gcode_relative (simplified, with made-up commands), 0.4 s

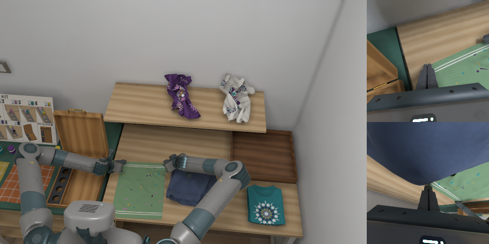R 707 -128 29, 47 48 -74, -68 73 3, 1. L 691 118 18, 64 -22 -74, -27 -96 5, 2. Base. Camera -332 -358 1637, 64 8 -76, 11 -99 -1

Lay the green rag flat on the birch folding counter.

T1 G91 G1 X-7.1 Y-0.8 Z14.5 A-3.2 B-1.2 C6.8 S0.7
T2 G91 G1 X-6.5 Y-0.7 Z24.1 A4.6 B0.5 C-10.8 S0.8
